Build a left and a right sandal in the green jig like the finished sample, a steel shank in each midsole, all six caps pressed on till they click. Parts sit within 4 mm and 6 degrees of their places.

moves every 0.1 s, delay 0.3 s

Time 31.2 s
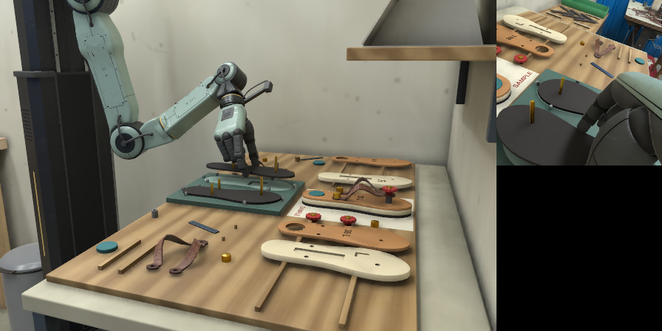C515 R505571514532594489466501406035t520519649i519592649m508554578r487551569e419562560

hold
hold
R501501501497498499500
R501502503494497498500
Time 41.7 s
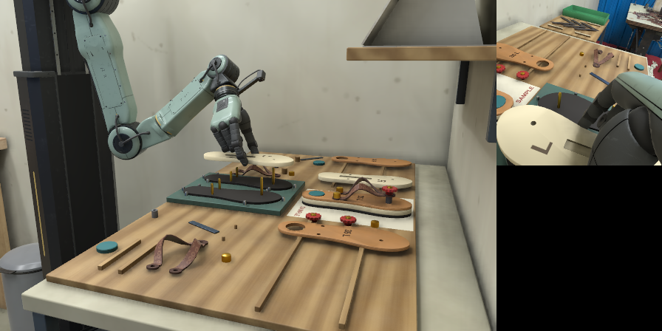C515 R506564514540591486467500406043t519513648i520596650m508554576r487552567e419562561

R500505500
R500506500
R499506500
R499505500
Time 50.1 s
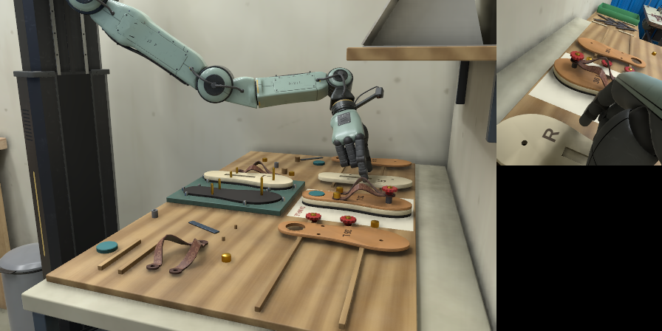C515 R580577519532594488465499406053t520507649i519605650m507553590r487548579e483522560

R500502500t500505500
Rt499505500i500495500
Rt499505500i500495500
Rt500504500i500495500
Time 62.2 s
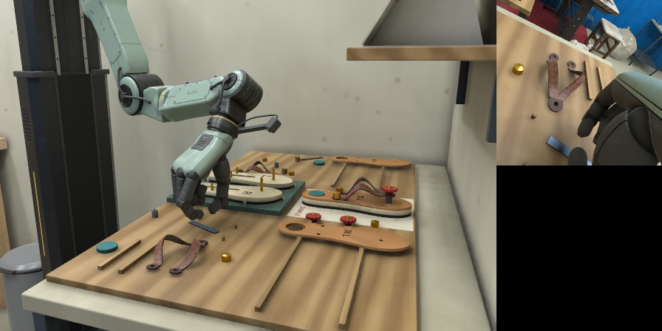C515 R484578448500600500431500428007t522538629i524575631m508553589r487548580e438526530

R500511500
R500509500
R500506500t500501500i500498500
R500504500t500504500i500495500
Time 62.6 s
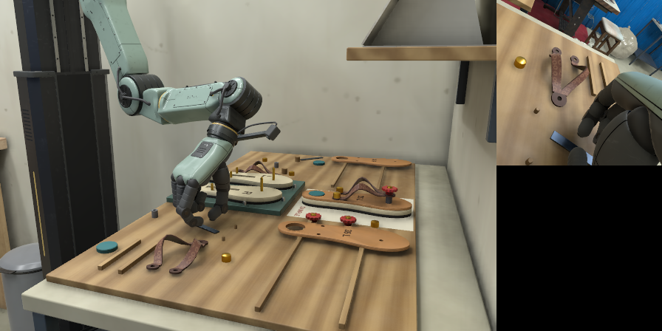C515 R484583448500600500431500428007t522538629i524575631m508553589r487548580e438527530

Rt500504500i500495500
Rt500504500i501495500
Rt500503500i501495500
Rt500503500i501495500
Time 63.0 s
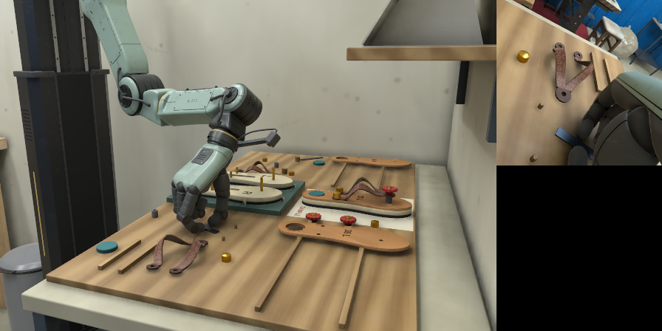C515 R484585448500600500431500428002t522541629i524571631m508553589r487548580e438527530

Rt500499499i500499499
Rt500502498i500497498m500500498r500500498
R500501500t501505497i501495497m500499496r500500496
hold
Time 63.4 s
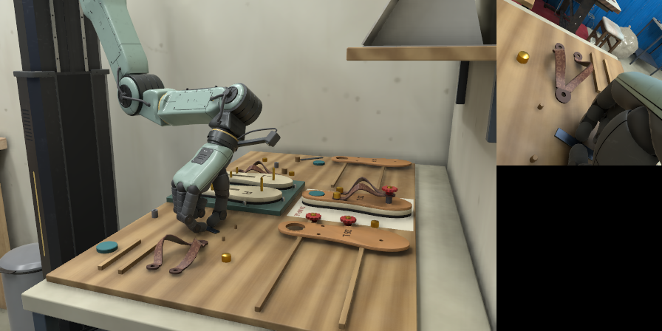C515 R484585448501600500431500428000t522542629i525568631m508553589r487548580e438527530

Rt501507497i501494497m500500496r500500496
R500499500m500500496r500500497
R500493500m500500496r500500497
R501485502m500500496r500501497
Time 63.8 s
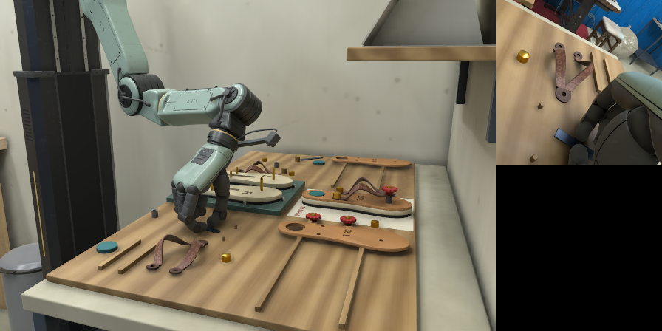C515 R484585448501600500431500428000t522542629i525568631m508552585r487548575e438527530

R502477510500499500500
R505472519500497500500m500500496r500501497
R508473530499495500500
R511477539499493500500m500501497r500501497
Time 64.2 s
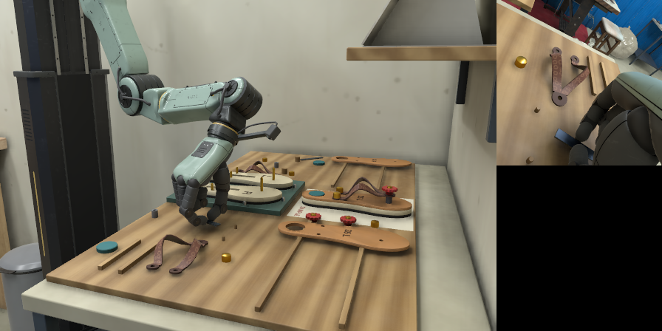C515 R484579450501600500431500427000t522542629i525568631m508552580r487549571e437527531

R512483545500492499500
R512488547501492499500
R513492548500492500500m500501499r500502499
R513494548500492499500
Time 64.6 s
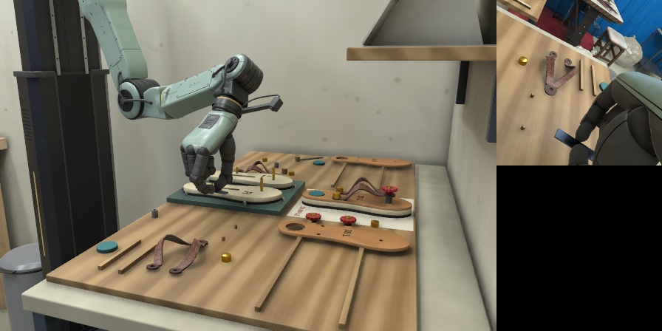C515 R489567469502600498440500420000t522542629i525568631m508553576r487550568e434531541

R513497548500492499500
R513500548500492499500
R513502549501491499500
R513504548501491499500
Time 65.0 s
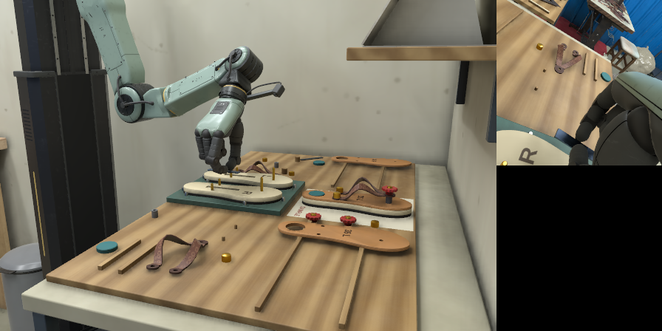C515 R494565490503600497450499413000t522542629i525568631m508554575r487552567e429535550

R511508542500493499500
R509511536500494500500
R507513525501496500500
R505512514501498499500
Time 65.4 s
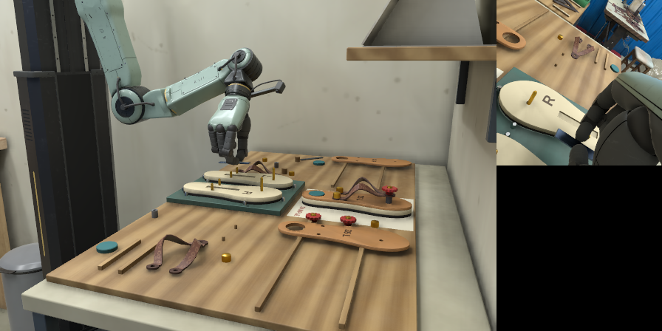C515 R499567508505600497460499408000t522542629i525568631m508554575r487552567e425536558

R502508506
R500502501501499500500
hold
hold
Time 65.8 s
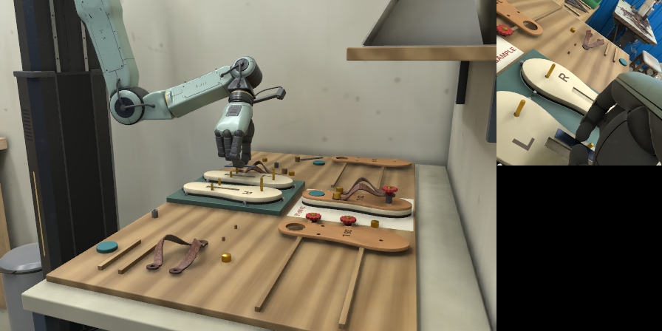C515 R501572515505600497464499407000t522542629i525568631m508554575r487552567e423537560

R501506499500501500500
R502511499
R501510499500501500500
R500507499
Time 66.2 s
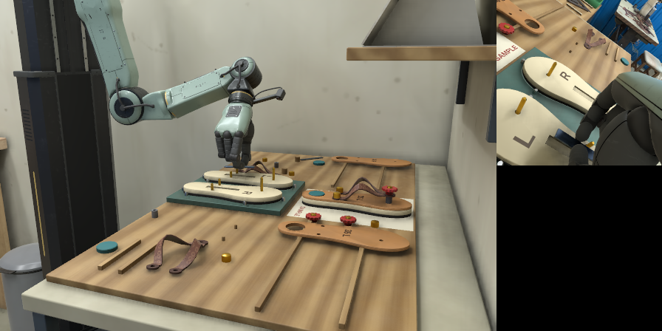C515 R501573515505600498464500407000t522542629i525568631m508554575r487552567e423537559

R499505499
hold
R500501501
R501502502
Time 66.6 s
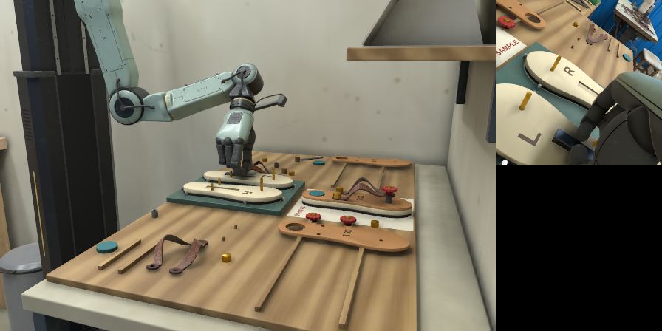C515 R501576515505600498463500407000t522542629i525568631m508554575r487552567e423537559

R500502501
R498500500t501505498i501496498
R498500500t500502499i500498499
Rt500499500i500501500
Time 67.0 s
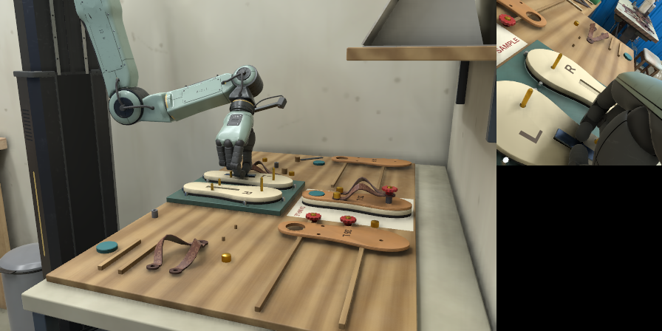C515 R501577515505600498463500407000t522542629i525568631m508554575r487552567e422537560

hold
Rt500498500i500502500
Rt500497500i499505500m500499505r500498504
Rt500499500i499504500m500498509r500497508
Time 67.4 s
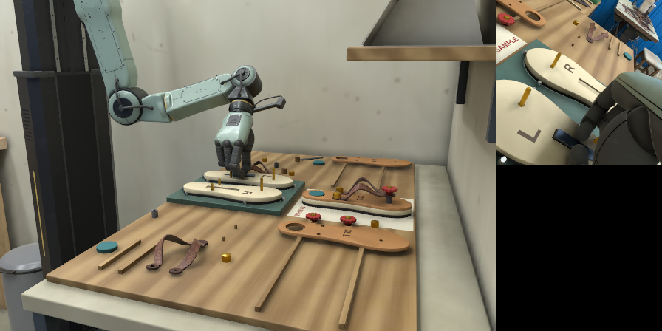C515 R501577515505600498463500407001t522541629i525568631m508554575r487552567e422537560

Rm500498509r500497508
Rt500503500i500498500m500500509r500498508
Rt500506500i500495500
Ri501495500r500500503
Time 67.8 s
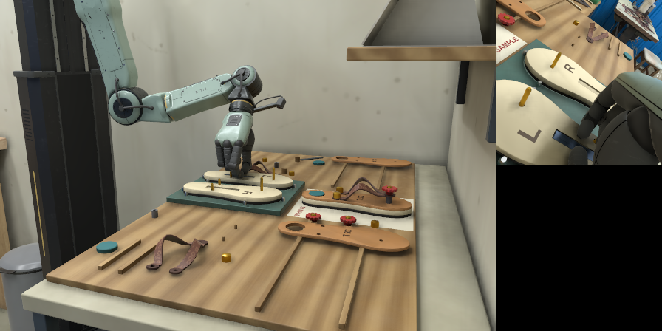C515 R501577515505600498463500407004t522539629i524573631m508552584r487549574e422537560

Rt500504500i501495500
Rt500503500i501495500
Rt500503500i500495500
Rt500504500
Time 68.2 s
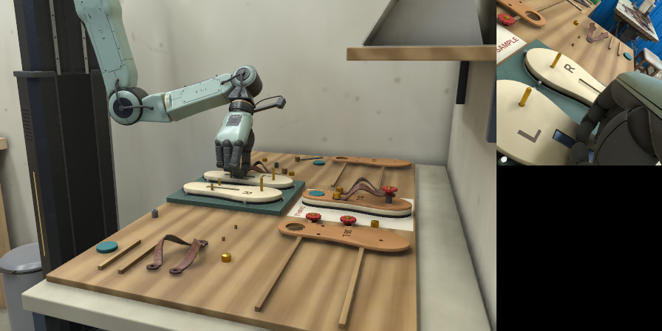C515 R501577515505600498463500407000t522545629i525567631m508553589r487548579e422537560

Rt500500499i500499499
Rt501502498i501497498m500500498r500500498
Rm500500496r500500497
Rr500500496
R500499500m500500497
R501495501499498500500t500499500i500501500m500499500r500500499
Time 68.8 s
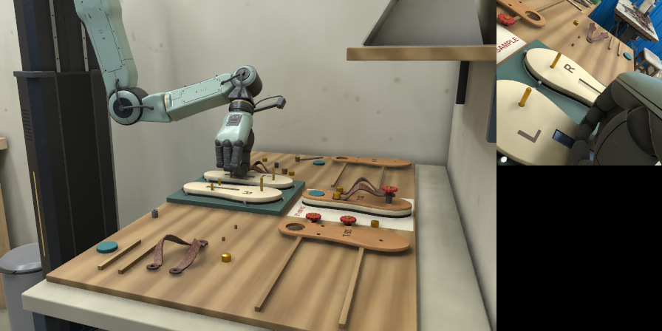C515 R501577515505600498463500407000t522547628i525563631m508553588r487548578e422537560

R502491503499496500500t500495500i499507500m500500503r500500503
R505492507500492500500t500492501i498510500m500500505r500500504
R508494511500487500500t500500501i499502500
R510496514499484500500t500499500i500502500r500500502
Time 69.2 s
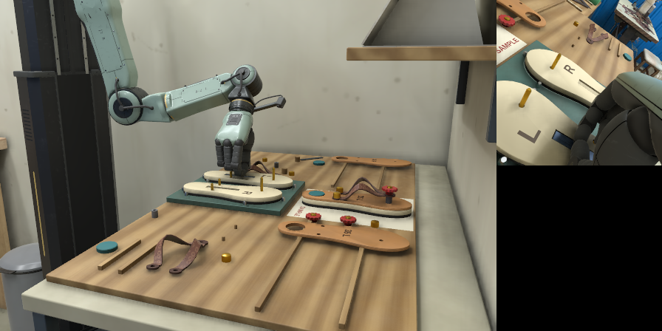C515 R501576515505600497465499406000t522547628i525564631m508552585r487548575e422537560

R511497515499482500500t500497500i500504500
R511497515499481501500t500491500i499508500
R511498515500482501500t500490500i499510500
R511498515500482500500i499507500
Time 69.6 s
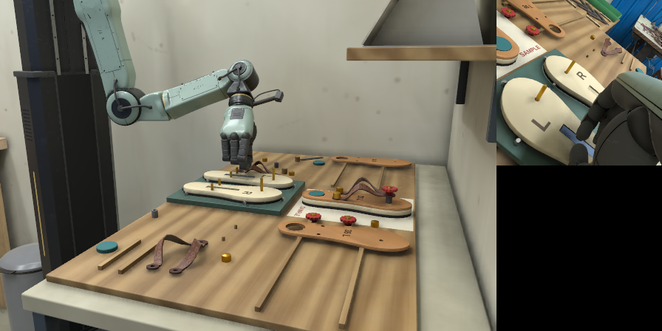C515 R505573521505600497485498401000t522543629i524570630m508553590r487548580e419538561

R511498514499482500500t500496500
R511499515499482500500
R511499515500482500500
R511499515500482500500
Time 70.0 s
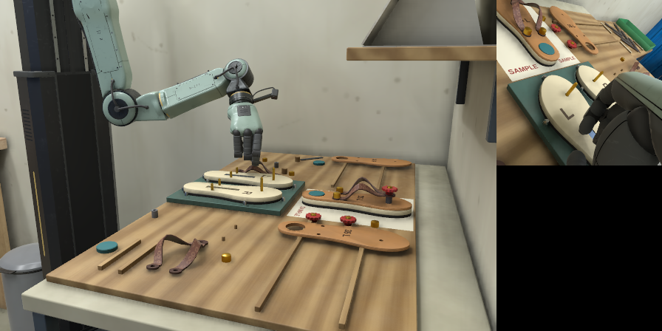C515 R510572527504600498514497401015t522533629i523581631m508553590r487548580e415538562

R511499515500482500500
R510499515500482500500
R510499515500482500500
R511499514500482500500
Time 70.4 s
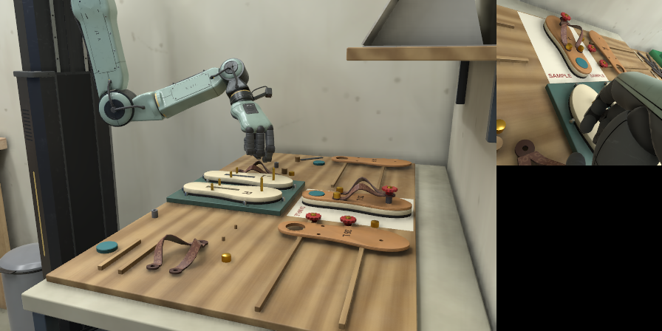C515 R515572534504600498541496409016t522532629i523581631m508553590r487548580e413539563

R511499514500482500500
R511500515500482500500
R511500515500482500500
R511500514500482500500
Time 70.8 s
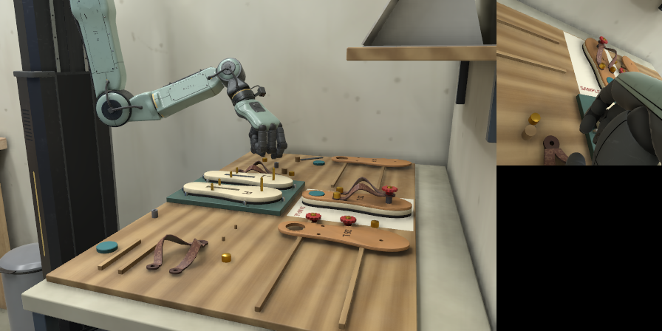C515 R519571541504600499565496424016t522532629i523581631m508553590r487548580e411539563

R511500514500482500500
R511500515500482500500
R511499515500482500500
R511500515500482501500
